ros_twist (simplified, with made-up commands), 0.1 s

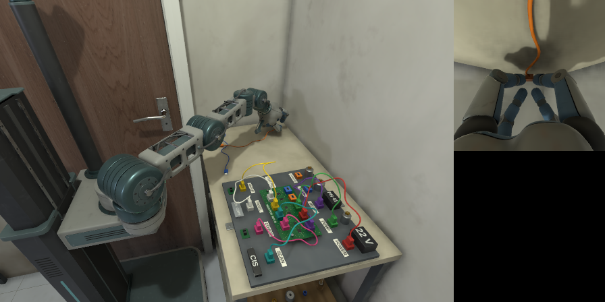R 710 333 45, 58 43 -69, -2 86 51, 22, tips 0 -22 157, 22 0 157, 0 19 156, -19 0 155. Base. Camera 295 -598 562, 14 82 -56, 98 -20 -5

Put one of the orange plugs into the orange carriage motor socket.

twist: {linear: {x: -0.039, y: -0.018, z: 0.052}, angular: {x: -0.05, y: 0.09, z: -0.04}}
gripper: {position: 0.020}
thumb: {thumb_x: 0.000, thumb_y: 0.000, thumb_z: 0.000}
index: {index_x: 0.000, index_y: 0.000, index_z: 0.000}
middle: {middle_x: 0.000, middle_y: 0.000, middle_z: 0.000}
ring: {ring_x: 0.000, ring_y: 0.000, ring_z: 0.000}
cmd_vel: {linear: {x: 0.000, y: 0.000}, angular: {z: 0.00}}
